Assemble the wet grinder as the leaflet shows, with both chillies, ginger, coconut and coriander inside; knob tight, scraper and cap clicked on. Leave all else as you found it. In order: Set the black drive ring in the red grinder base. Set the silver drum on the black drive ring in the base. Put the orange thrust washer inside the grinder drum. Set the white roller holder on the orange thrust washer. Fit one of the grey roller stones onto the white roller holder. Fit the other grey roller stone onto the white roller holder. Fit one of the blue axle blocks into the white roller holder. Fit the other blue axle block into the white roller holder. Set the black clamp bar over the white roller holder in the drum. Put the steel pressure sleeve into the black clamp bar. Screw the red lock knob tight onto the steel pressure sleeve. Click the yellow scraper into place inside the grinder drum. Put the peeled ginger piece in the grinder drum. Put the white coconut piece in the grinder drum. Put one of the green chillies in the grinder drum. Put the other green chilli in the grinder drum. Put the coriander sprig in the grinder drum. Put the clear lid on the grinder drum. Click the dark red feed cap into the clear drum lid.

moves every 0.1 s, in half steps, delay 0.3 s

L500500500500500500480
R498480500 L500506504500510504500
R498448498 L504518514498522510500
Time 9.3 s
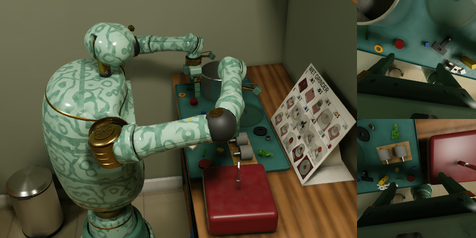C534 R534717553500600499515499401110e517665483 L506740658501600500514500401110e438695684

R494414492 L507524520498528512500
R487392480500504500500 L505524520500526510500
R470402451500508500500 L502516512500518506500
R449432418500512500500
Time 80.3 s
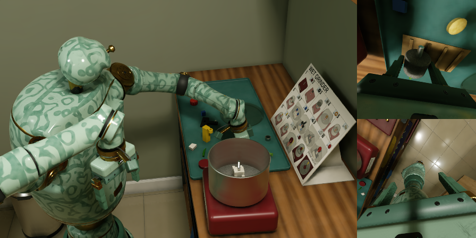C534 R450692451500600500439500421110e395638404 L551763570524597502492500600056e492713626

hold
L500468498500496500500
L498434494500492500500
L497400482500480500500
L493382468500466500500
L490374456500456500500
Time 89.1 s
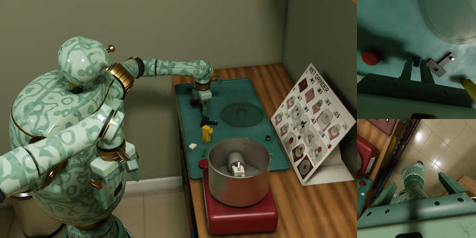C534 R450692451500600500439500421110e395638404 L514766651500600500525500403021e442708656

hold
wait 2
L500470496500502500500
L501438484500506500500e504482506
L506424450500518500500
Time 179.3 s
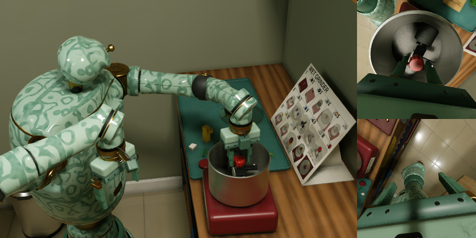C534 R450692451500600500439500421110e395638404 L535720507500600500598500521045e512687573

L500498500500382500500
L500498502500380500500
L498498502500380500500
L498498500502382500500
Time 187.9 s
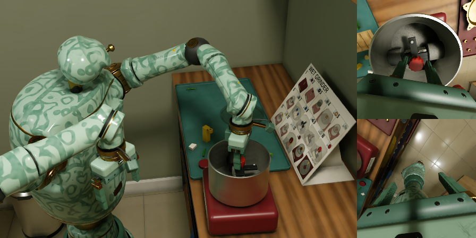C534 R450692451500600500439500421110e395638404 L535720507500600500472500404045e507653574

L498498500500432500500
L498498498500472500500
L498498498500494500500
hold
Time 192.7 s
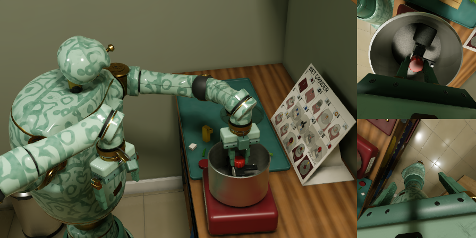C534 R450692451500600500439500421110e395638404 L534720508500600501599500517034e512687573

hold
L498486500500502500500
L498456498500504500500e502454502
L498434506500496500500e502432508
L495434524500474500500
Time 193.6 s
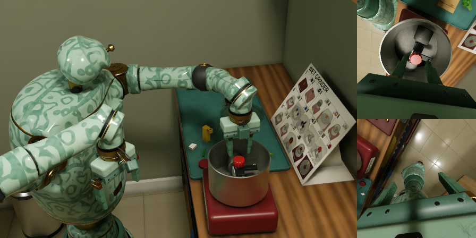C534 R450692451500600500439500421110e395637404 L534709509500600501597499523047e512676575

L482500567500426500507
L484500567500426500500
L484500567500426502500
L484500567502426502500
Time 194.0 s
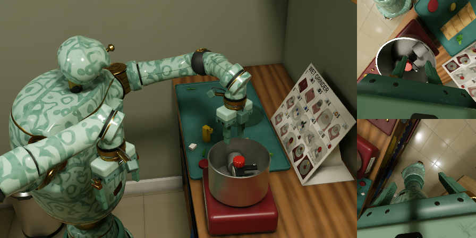C534 R450692451500600500439500421110e395638404 L531706522500600500576500566047e512670590

L484500565502426502500
L484500565500426502500
L484506565500426500500
L484518567502426500500
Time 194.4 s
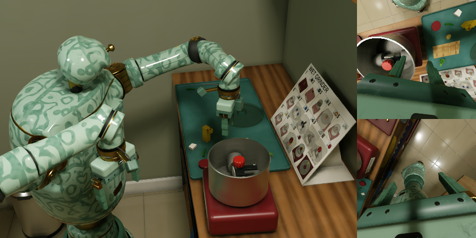C534 R450692451500600500439500421110e395638404 L528706536500600500531500595054e508665605

L484530565502426502500
L484534565502428502500
L484534565502428502500
L484532565500428500500
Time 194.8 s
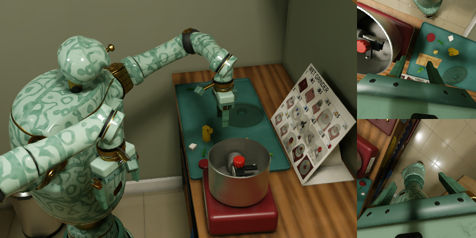C534 R450692451500600500439500421110e395638404 L525708549500600500477501597054e502663618

L484534565500428500500
L484534565502428502500
L484534565502428502500
L484534565502426500500
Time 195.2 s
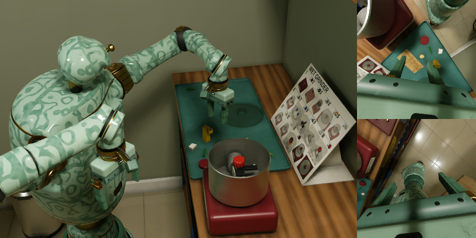C534 R450692451500600500439500421110e395638404 L522715563500600499431501572054e495666631

L484534565502426500500
L484534565500428502500
L484534565500428502500
L484534565502428502500
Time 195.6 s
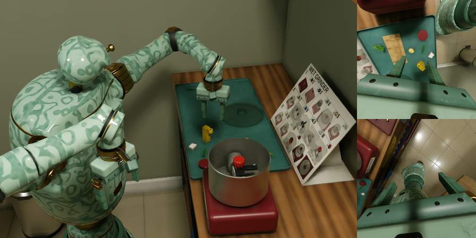C534 R450692451500600500439500421110e395638404 L520723577500600500403500526054e485671642

L486534563502428500500
L486532561502432500500
L488532552502442500500
L491536534502462500500
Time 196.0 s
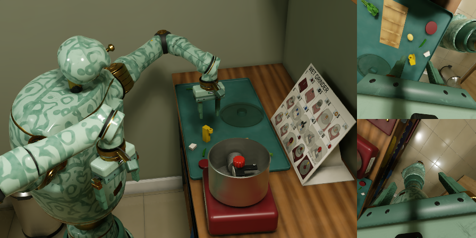C534 R450692451500600500439500421110e395638404 L517730591500600499404500473054e474678650

L495534516500480500500
L498518506
hold
hold
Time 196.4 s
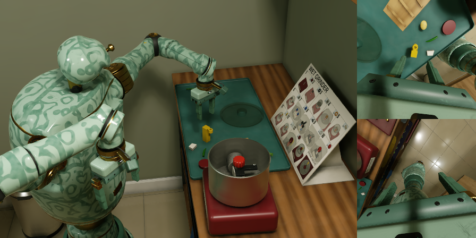C534 R450692451500600500439500421110e395638404 L514738601500600500423500436054e465682655

L504522502502500500489
L508546502502500500486
L506560502
L504562502
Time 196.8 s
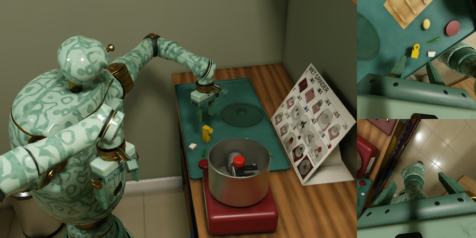C534 R450692451500600500439500421110e395637404 L514740602500600499425500434054e464683656

L500558502
L498550500
L498538500
L500526500
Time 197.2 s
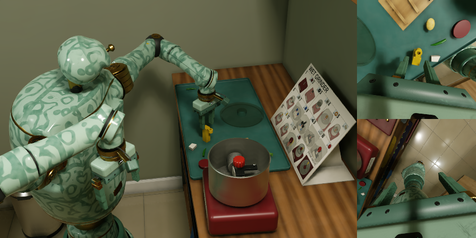C534 R450692451500600500439500421110e395637404 L516752603500600500425500434040e466683654

L500514500
hold
hold
L498498500500500500472
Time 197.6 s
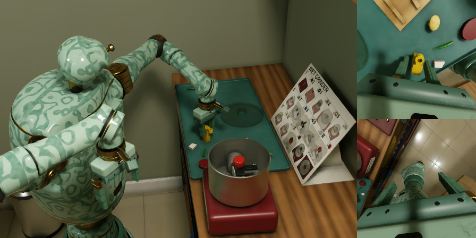C534 R450692451500600500439500421110e395637404 L516760603500600500425500434040e468683654

hold
hold
hold
hold
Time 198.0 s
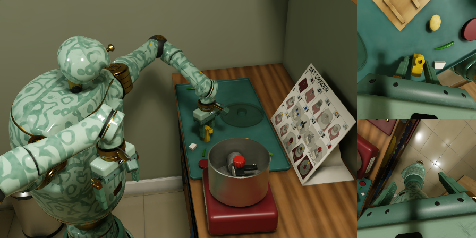C534 R450692451500600500439500421110e395637404 L516761603500600500425500434025e468683653

hold
L502470494500502500500
L507440484500510500500
L518422455500532500500
L529416425500552500500e565468466
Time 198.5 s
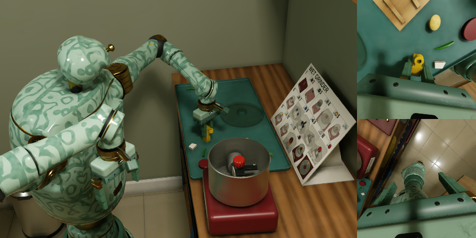C534 R450692451500600500439500421110e395637404 L515761603500600500425500434021e468683653

L537414409500562500500e582456451
L539412405500566500500e582448443
L537414407500566500500
L537412407498564500500
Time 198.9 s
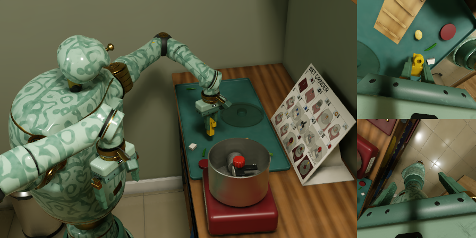C534 R450692451500600500439500421110e395637404 L520744591500600500410500456021e474680650

L537414407498564500500
L537414407500564500500
L539412407500564498500
L539412407498564498500
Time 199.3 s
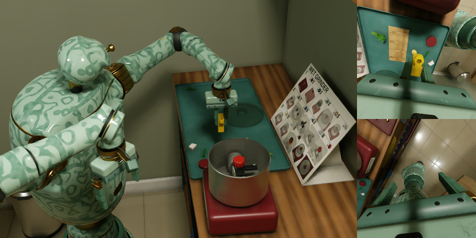C534 R450692451500600500439500421110e395637404 L528726571500600500400500503021e490669637

L537418405498566500500
L539428405498566500500
L541450401498568498500
L540474399498570496500
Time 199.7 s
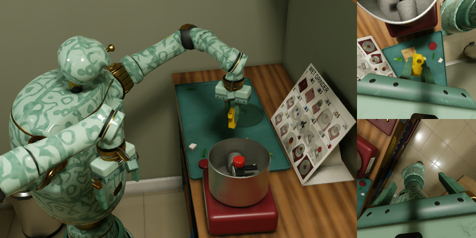C534 R450692451500600500439500421110e395637404 L536707551500600501413500549021e501659618

L540488397498570496500
L542494398498570498500
L541498403500566498500
L537502413500560496500
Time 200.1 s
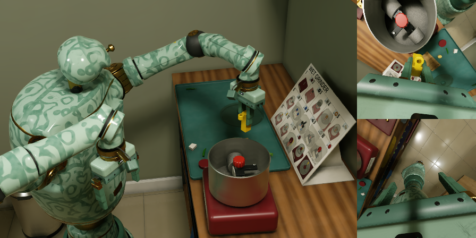C534 R450692451500600500439500421110e395637404 L544698529500600500448500585021e508656595

L524514441498542496500
L515526469498522496500
L508520492500508498500
hold
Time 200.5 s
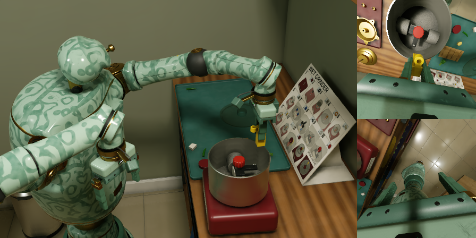C534 R450692451500600500439500421110e395637404 L551698510499600500492500600021e509660568

hold
hold
L500500502
hold
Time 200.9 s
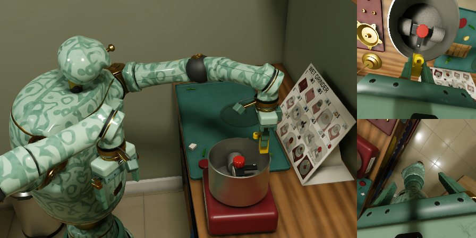C534 R450692451500600500439500421110e395638404 L552701507500600500498500600021e508663563

hold
hold
L500518498500510498500
L502540498502518498500
L502560498e506528510
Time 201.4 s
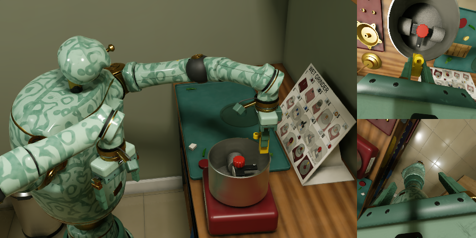C534 R450692451500600500439500421110e395638404 L552701507500600500498500600021e508663563

L500568500500504500500
L498572500
L498572502
L500560502
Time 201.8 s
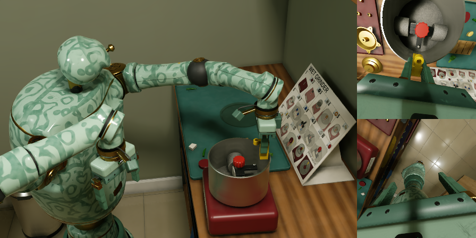C534 R450692451500600500439500421110e395637404 L553709507501600501506499600021e509667563

L500544500
L498522500
hold
hold
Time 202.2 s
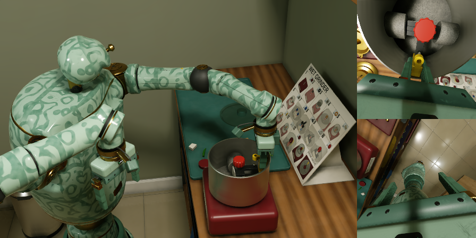C534 R450692451500600500439500421110e395637404 L553724507501600501506499600021e511676566

hold
L500502500
L498506500
L498510500
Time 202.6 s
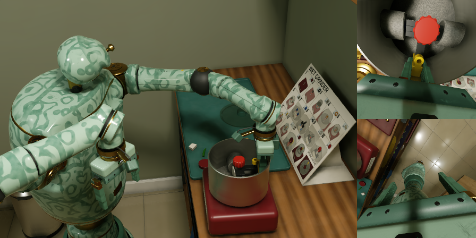C534 R450692451500600500439500421110e395637404 L552727507501600501506499600021e511677566

L500510502
L500510500
L500514500
L500518498
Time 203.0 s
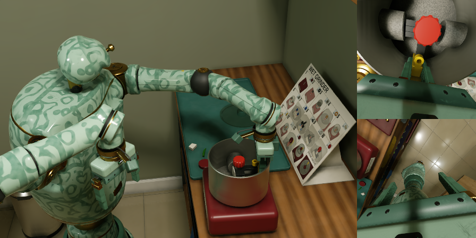C534 R450692451500600500439500421110e395637404 L552728507501600501506499600021e511678567

L502516498
L500500500
hold
L502500498
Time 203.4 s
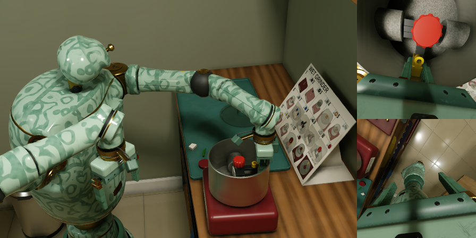C534 R450692452500600500439500421110e395637404 L552730507500600501506499600021e511679567

hold
R500500500
hold
hold
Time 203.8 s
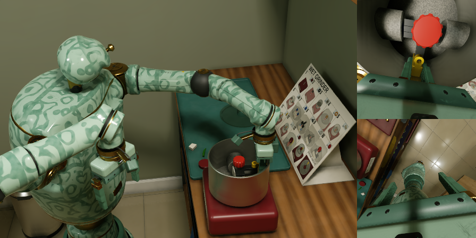C534 R450692451500600500439500421110e395637404 L552730507501600501506499600021e511680567

L502504498
L502508498
L502514498
L502518498
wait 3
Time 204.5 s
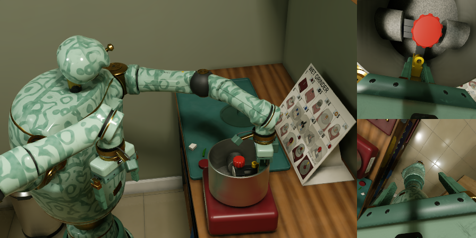C534 R450692452500600500439500421110e395637404 L552730507500600500506500600021e511680567

L502506498
L502496498
hold
L502494496
hold
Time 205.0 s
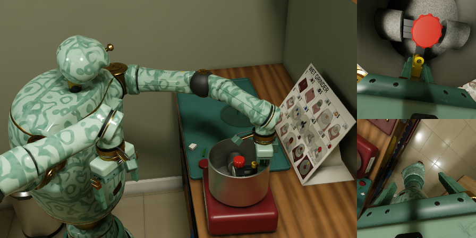C534 R450692452500600500439500421110e395638404 L552730507500600500506500600021e511680567

hold
L500500500500500500500
hold
hold
hold
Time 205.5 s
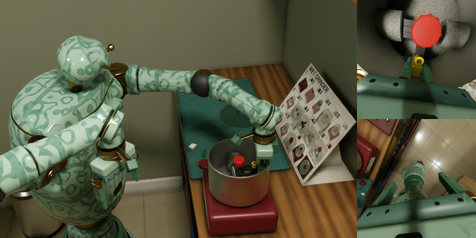C534 R450692452500600500439500421110e395637404 L552730507500600500506500600021e511680567

L500500500
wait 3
L500500500500500500510
L500500500500500500508
hold
hold
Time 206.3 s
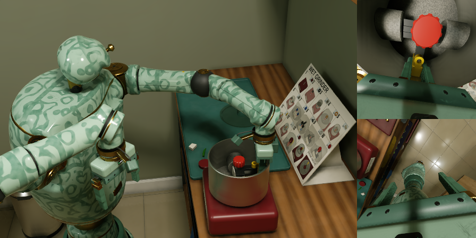C534 R450692451500600500439500421110e395637404 L552730507500600500506500600021e511680567

hold
L500476500500500498500
L500442498
L500406498
L498382498
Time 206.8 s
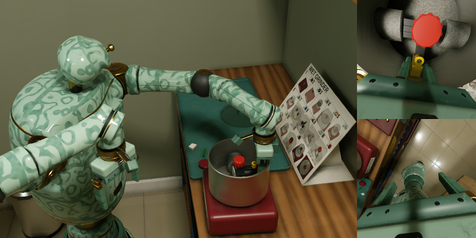C534 R450692451500600500439500421110e395637404 L552730507500600500506500600029e511680567

L493400520500482500500
L482448551500454500500
L475486577502434502500
L471498585500426502527
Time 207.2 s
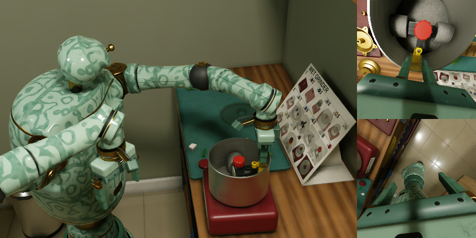C534 R450692451500600500439500421110e395637404 L552713507501600500506500600029e510670565

L469500583500426502500e493472600
L469502581500426502500
L469502581500426504500
L469502583500424504500
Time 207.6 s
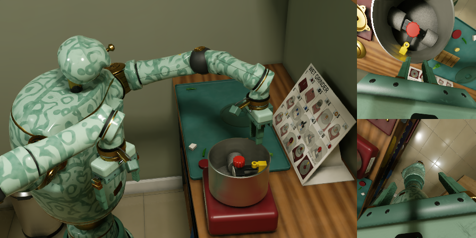C534 R450692452500600500439500421110e395638404 L548706520502600500466500594044e511664582

L471506583500424502500
L469512581502426502500
L469536581502426502500
L471570581500426502500
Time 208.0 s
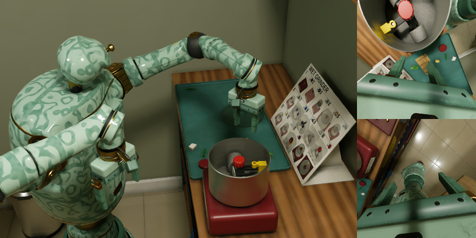C534 R450692451500600500439500421110e395638404 L542706537501600500422501563056e507659601

L471594581500426502500
L471600581500428502500
L471598579500428502500
L471596579500428502500
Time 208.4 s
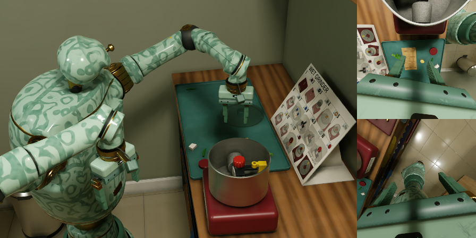C534 R450692451500600500439501421110e395638404 L537714554501600500401501514056e501660618

L473594577500430500500
L475588573502434500500
L480576555500450500500
L487558530500472500500
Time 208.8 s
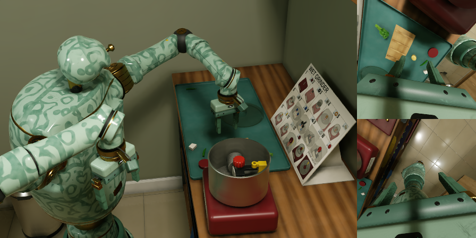C534 R450692451500600500439500421110e395638404 L531735571500600500408500461056e494670633

L494536514500488500500
L498514504
hold
hold
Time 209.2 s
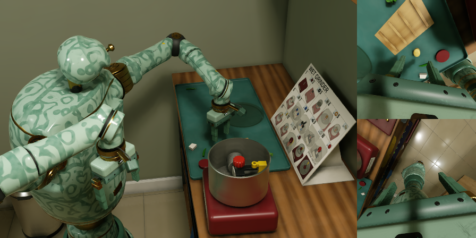C534 R450692452500600500439500421110e395638404 L527751583500600500428500431056e487677641

L500502500500498500497
L500518498500490500500e510498490
L500536496502480500497
L500552494500480500500
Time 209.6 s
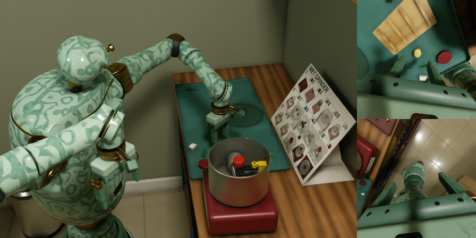C534 R450692451500600500439500421110e395637404 L527753583500600500429500429056e487678641

L500562498500486500497
L500552500
L500534500500498498497
L500516500
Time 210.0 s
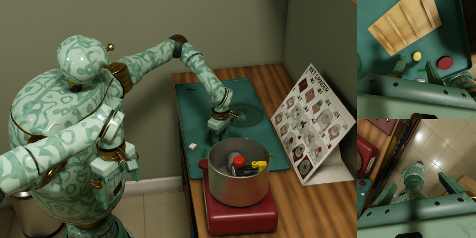C534 R450692451500600500439500421110e395637404 L527760582500600500437500422050e490678639

L498504500500500500500
L500500500
L500498500500500500497
hold
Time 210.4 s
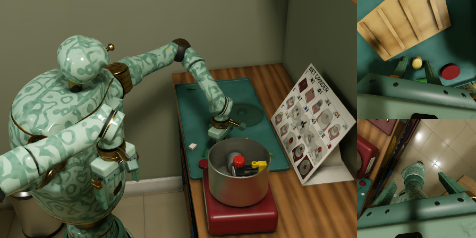C534 R450692451500600500439500421110e395637404 L527768582500600500440500420044e491681637

L500498500500500500497
hold
L500500500500500500497
hold
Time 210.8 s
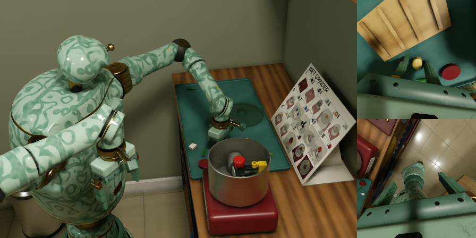C534 R450692451500600500439500421110e395637404 L527768582500600500440500420041e491681637

L498500500500500500497
hold
L500498500500500500497
L500498500
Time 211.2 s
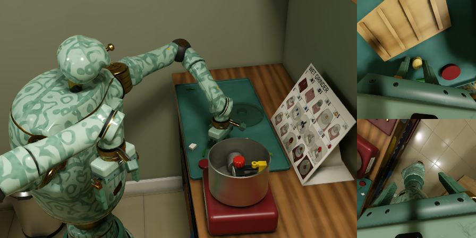C534 R450692451500600500439500421110e395637404 L527768582500600500440500420035e491681637

L500498500500500500497
hold
L500500500500500500497
hold
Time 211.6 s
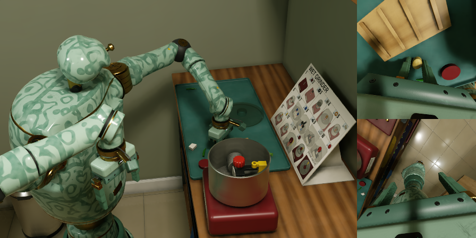C534 R450692451500600500439500421110e395637404 L527768582500600500440500420029e492681637

L498500500500500500497
hold
L498498500500500500497
L500498500500500500497
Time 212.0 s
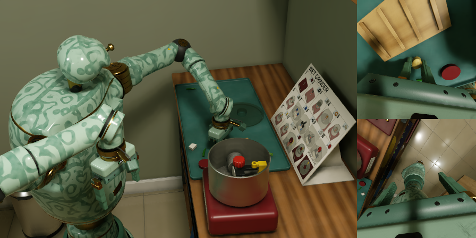C534 R450692451500600500439500421110e395637404 L527768582500600500440500420024e492681637

L500500500500500500497
hold
hold
L500470496500504500500
L498438488500512500500
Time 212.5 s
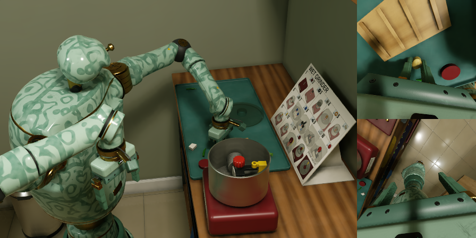C534 R450692451500600500439500421110e395637404 L527768582500600501440500420023e492681637

L497412468498530500497
L494404450498550500500e512462486
L494402436500564500500
L494404432502570500500
